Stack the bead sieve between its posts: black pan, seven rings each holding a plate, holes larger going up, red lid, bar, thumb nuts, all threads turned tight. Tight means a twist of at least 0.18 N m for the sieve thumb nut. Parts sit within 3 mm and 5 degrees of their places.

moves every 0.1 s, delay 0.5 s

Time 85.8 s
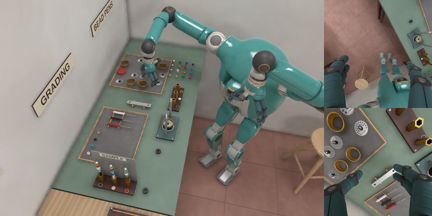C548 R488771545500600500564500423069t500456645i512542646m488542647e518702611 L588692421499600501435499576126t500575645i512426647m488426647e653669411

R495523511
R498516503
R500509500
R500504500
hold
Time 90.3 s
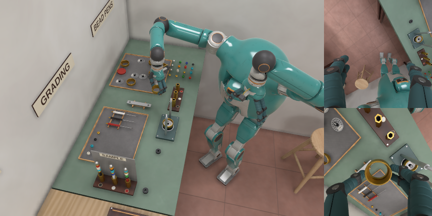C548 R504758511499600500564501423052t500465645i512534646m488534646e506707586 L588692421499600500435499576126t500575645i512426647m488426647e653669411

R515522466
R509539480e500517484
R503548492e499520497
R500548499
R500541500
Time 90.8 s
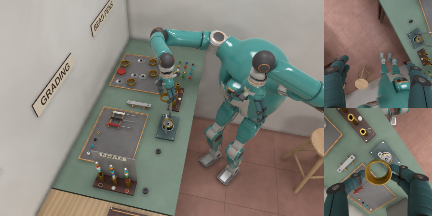C548 R514750489500600501564501423052t500465645i512534646m488534646e503707564 L588692421499600500435499576126t500575645i512426647m488426647e653669411

R500529500
R500519500
R500510500i500490499m500491499
hold
R500500500
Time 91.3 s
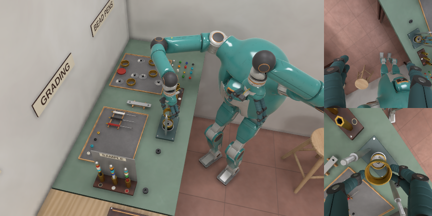C548 R517772481500600501564501423052t500465645i512534646m488534646e503716555 L588691421499600500435499576126t500575645i512426647m488426647e653669411

hold
Rt500511497
Rt500511498m500491499
hold
Ri500490498
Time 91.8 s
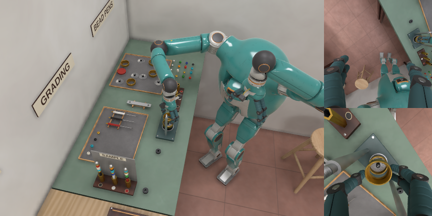C548 R518780481500600500564500423052t500465646i512535647m488534647e503722555 L588692421499600500435499576126t500575645i512426647m488426647e653669411

R500501500
R499507500
R499514500
R500516500
R500513500
R500510500
R500507500
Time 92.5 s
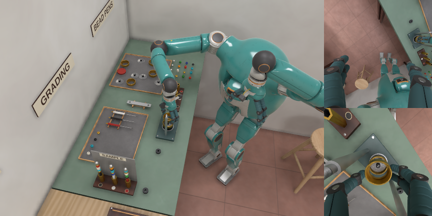C548 R517780481500600500564500423052t500465645i512535647m488534647e503722555 L588692421499600500435499576126t500575645i512426647m488426647e653669411

R500504500
Rt500511498i500491499m500492499
hold
hold
Rt500505499i500496499m500496499
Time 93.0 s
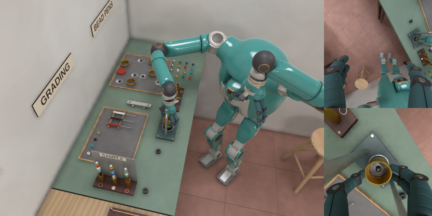C548 R517787481500600500564500423052t500465645i512534647m488534647e504726555 L588692421499600500435499576126t500575645i512426647m488426647e653669411

Rt500499500i500499500m500499500
Rt500499500i500501500m500501500
Rt500498500i500503500m500503500
Rt500497500i500504500m500504500
Rt500496500i500504500m500505500
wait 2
R500496500m500501500
R500489500
R499485500
R500486500
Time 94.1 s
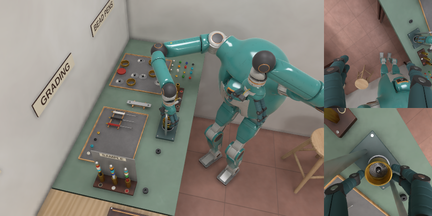C548 R517788481500600500564500423062t500460645i512539647m488539647e504726555 L588692421499600500435499576126t500575645i512426647m488426647e653669411

R500488500
R500490500
R500494500
hold
hold
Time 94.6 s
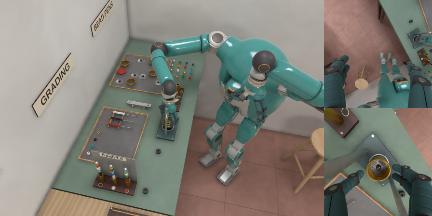C548 R517783481500600500564500423064t500459645i512540647m488540647e504724555 L588692421499600500435499576126t500575645i512426647m488426647e653669411

hold
R500485500t500508500i500492500m500492500
R500469500t500512500i500488500m500488500e500482500
R500456500t500512500i500488500m500488500e500475499
R500450503t500512500i500488500m500487500e501474500
R496451513t500506500i500495500m500495500
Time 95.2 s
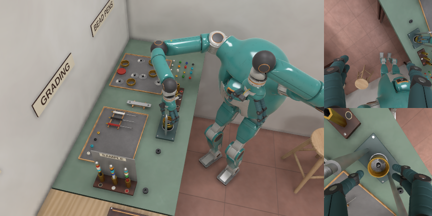C548 R517780481500600500564500423064t500459645i512540647m488540647e503722555 L588692421499600500435499576126t500575645i512426647m488426647e653669411

R491458524t500509497i500493498m500492498
R486476538t500503500i500497500m500496500
R482489547500500500500t500504500i500495500m500495500
R481500551
R481505551t500512496i500491497m500490497
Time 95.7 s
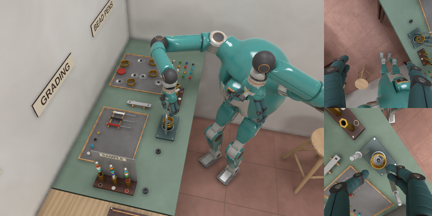C548 R517763482500600500564500423038t500472646i512527647m488527647e504713555 L588692421499600501435499576126t500575645i512426647m488426647e653669411

R481509550t500501500i500499500m500499500e512493553
R481512550
R482515549t500495502
R482517548
R482519547
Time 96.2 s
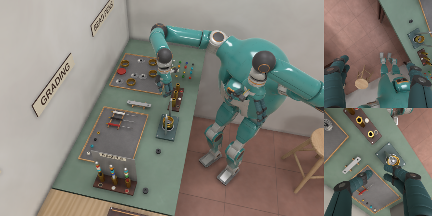C548 R509751502500600500564500423023t500479645i512520646m488520647e504707576 L588692421499600501435499576126t500575645i512426647m488426647e653669411

R482520547
R482520547
R482520547
R483520547
R483520547
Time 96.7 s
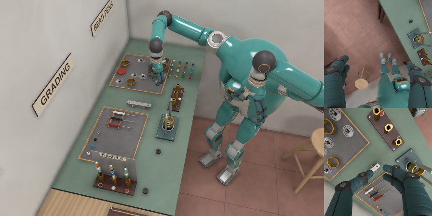C548 R498759532500600500564499423021t500481645i512519646m488518646e516701607 L588692421499600501435499576126t500575645i512426647m488426647e653669411

R482519547
R482519547
R482521547
R483522544
R486525536
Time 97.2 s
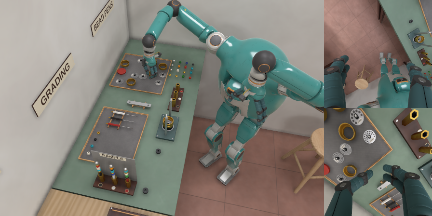C548 R490769555501600499564499423021t500480645i512519646m488518646e527695619 L588692421499600501435499576126t500575645i512426647m488426647e653669411

R490528525
R495524512
R498517504
R500509501
R501504500
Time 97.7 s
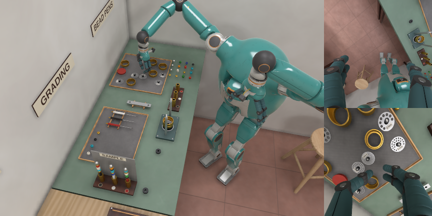C548 R480780581500600499564499423021t500480645i512519646m488518646e533690623 L588692421499600501435499576126t500575645i512426647m488426647e653669411

hold
R500501500
hold
hold
hold
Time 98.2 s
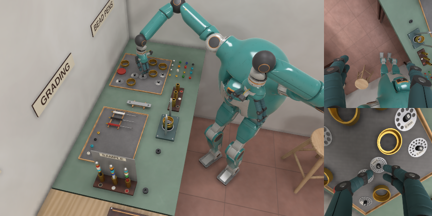C548 R477791588500600500564500423021t500480645i512519646m488518646e531693622 L588692421499600500435499576126t500575645i512426647m488426647e653669411

R500510499
R501519499
R501520499
R500515500
R500508500
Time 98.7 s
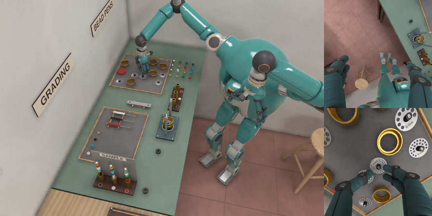C548 R477791588500600500564500423021t500480645i512519646m488518646e531693622 L588692421499600500435499576126t500575645i512426647m488426647e653669411

hold
hold
R500501500m500501500
Rt500503500i500497500m500497500
Rt500504500i500496500m500496500
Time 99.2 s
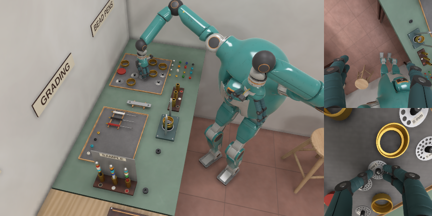C548 R478799588500600500564500423021t500480645i512519646m488518646e528696621 L588692421499600500435499576126t500575645i512426647m488426647e653669411

hold
Rt500504500i500496500m500496500
Rt500504500i500496500m500496500
Rt500504500i500496500m500496500
Rt500499500i500501500m500501500
Rt500502499i500499499m500499499
Rt500505498i500497499m500497499
Rt500506497i500496498m500496498
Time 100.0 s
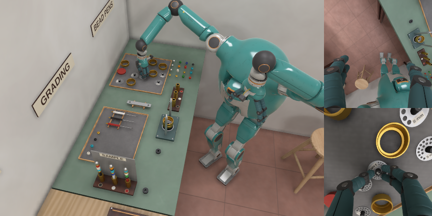C548 R478799588500600500564500423013t500484645i512515646m488514646e528696621 L588692421499600500435499576126t500575645i512426647m488426647e653669411

Rt500506498i500496499m500496499
Ri500496499
R500498500
R500485499i500496499m500497499
R502471495
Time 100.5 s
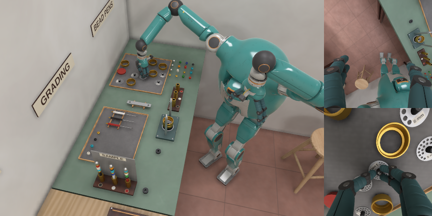C548 R478799588500600500564500423006t500488644i512511646m488510646e528696621 L588692421499600500435499576126t500575645i512426647m488426647e653669411

R507463483i500495499m500496499
R512464471
R514470461
R517477455
R518481452t500506498i500495498
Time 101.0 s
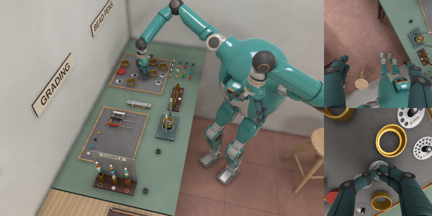C548 R478793587500600500564500423003t500489644i512511646m488509645e530693622 L588692421499600500435499576126t500575645i512426647m488426647e653669411

R518481452500500500500
R518481452
R518481452
R517481452e477515478
R517481453e476513472
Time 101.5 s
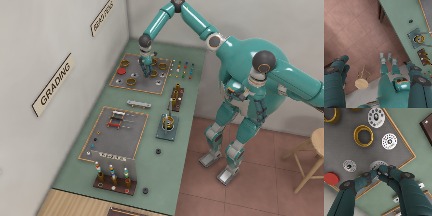C548 R485779568500600500564500423003t500489644i512510646m488508645e531692622 L588692421499600500435499576126t500575645i512426647m488426647e653669411

R518481452e476512468
R518482453
R518481452
R518481452
R518481452
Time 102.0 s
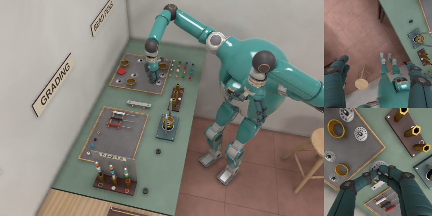C548 R495768542500600500564500423002t500490644i512510646m488508645e521700614 L588692421499600500435499576126t500575645i512426647m488426647e653669411

R518481452
R518482451
R518484451
R518491451e498499450
R517501454499500499500t500504499m500498500e501501454
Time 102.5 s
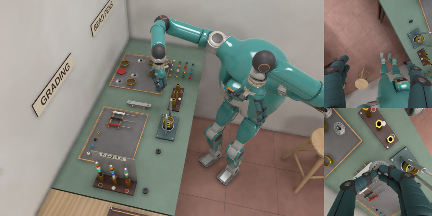C548 R505758516500600500564501423002t500490644i512510646m488508645e508706593 L588692421499600500435499576126t500575645i512426647m488426647e653669411

R512522467t500503499i500496498m500499500e501510469
R506541482
R502546493t500504498i500495498m500498499
R500541498t500503499
R500530500
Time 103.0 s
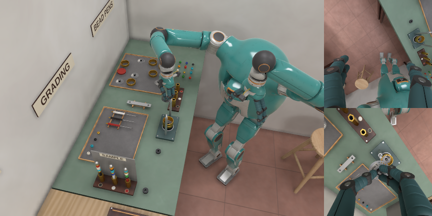C548 R515750487500600500564500423002t500490644i512510646m488508646e504707559 L588692421499600500435499576126t500575645i512426647m488426647e653669411

R501520500t500504499
R500510500
hold
hold
R500500500
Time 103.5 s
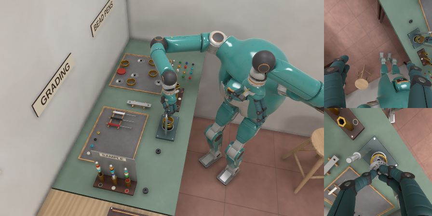C548 R517770482500600500564500423003t500489645i512510646m488508646e503716555 L588692421499600500435499576126t500575645i512426647m488426647e653669411

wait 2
R500509500
R500518500
R499521500
R499518500
R500515500
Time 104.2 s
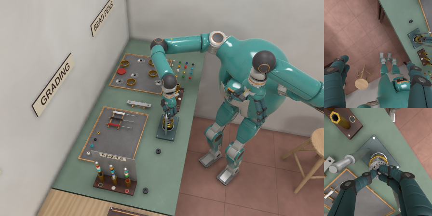C548 R517774482500600500564500423003t500489645i512510646m488508646e503719556 L588692421499600500435499576126t500575645i512426647m488426647e653669411

R500513500
R500510500500500501500
R500507500
hold
R500501500
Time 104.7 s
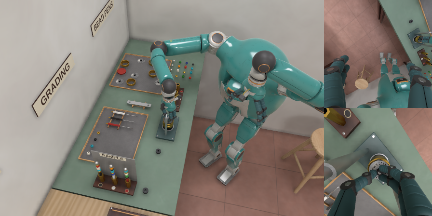C548 R517783482500600500564500423003t500489645i512510646m488508646e503723556 L588692421499600500435499576126t500575645i512426647m488426647e653669411

hold
hold
Rt500502499i500498499m500499500
Rt500499500i500499500m500499500
Rt500498500i500502500m500502500
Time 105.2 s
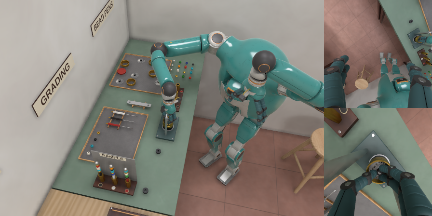C548 R517786482499600500564500423004t500489645i512511646m488509646e503725556 L588692421499600500435499576126t500575645i512426647m488426647e653669411

Rt500497500i500503500m500503500
Rt500497500i500504500m500504500
Ri500503500
Rt500497500i500503500m500503500
Rt500496501i500503501m500503501
R500496500i500504501m500504501
R500488500t500495502e500490500
R500482500m500502500
R500481500t500499500i500499500m500501500
R500485500i500499500
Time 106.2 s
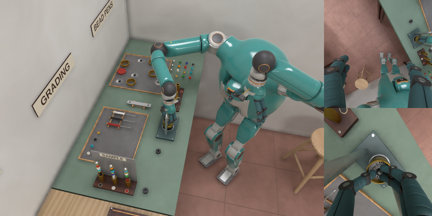C548 R517786482499600500564500423007t500488644i512512645m488510645e503725556 L588692421499600500435499576126t500575645i512426647m488426647e653669411

R500488500m500501501
R500493500
R500497500
hold
hold
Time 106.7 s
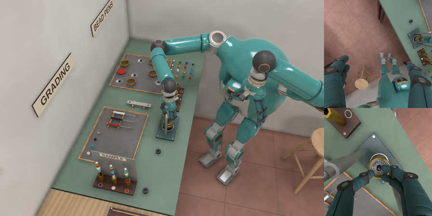C548 R517780482499600500564500423014t500483646i512516646m488514646e503721556 L588692421499600500435499576126t500575645i512426647m488426647e653669411

R500485500t500495501i500505501m500505500
R500468500t500487501i500513501m500513500
R500455501t500479500i500521500m500521500
R498451504t500478500i500523500m500523500
R491457515
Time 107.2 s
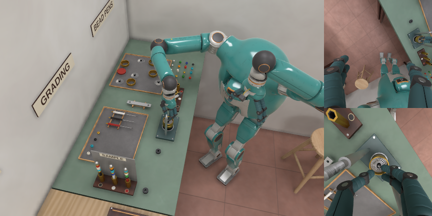C548 R517777482499600500564500423014t500484645i512515646m488515647e503720556 L588692421499600500435499576126t500575645i512426647m488426647e653669411

R483469527
R476488537e499490538
R472505543e501495546
R471513545
R471515545
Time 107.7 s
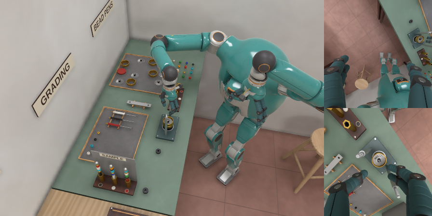C548 R516757483499600500564500423058t500462646i512537647m488537647e504710558 L588692421499600500435499576126t500575645i512426647m488426647e653669411

R472518544
R471517543
R471517544
R472517544
R472517544
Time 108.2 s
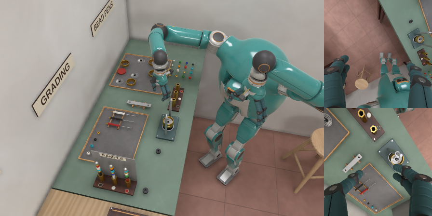C548 R504754502500600500564500423068t500457646i512542647m488542647e504707577 L588691421499600500435499576126t500575645i512426647m488426647e653669411

R472517543
R471516543
R471516544
R472517544
R472518544
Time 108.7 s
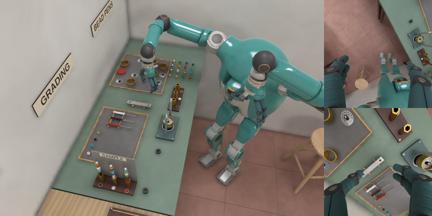C548 R486765529500600500564500423068t500457646i512542647m488542647e512706602 L588692421499600501435499576126t500575645i512426647m488426647e653669411

R472518543
R473518541
R478522533
R484526524
R491524513e497505497
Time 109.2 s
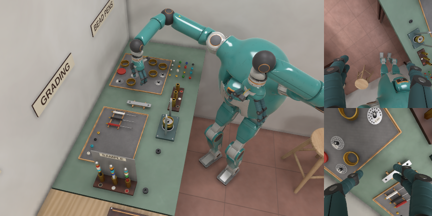C548 R472773550500600500564500423068t500457646i512542647m488542647e517704610 L588692421499600501435499576126t500575645i512426647m488426647e653669411

R497518504
R500510499
hold
R500501500
hold
